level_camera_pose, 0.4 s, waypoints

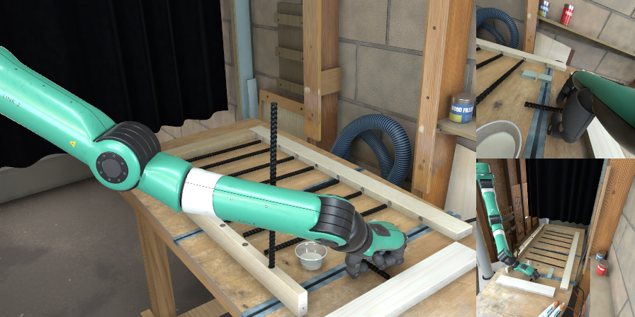R 236 632 821, 1 95 30, 94 -12 33, 13, tips 25 35 133, 26 82 135, 8 54 93. Camera 1513, -3 41 91, 100 7 0
R559658455501595530594488533013t500500500i500500500m500500500

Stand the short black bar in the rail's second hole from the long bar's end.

R559658455502595530593488533007t500505500i501496500
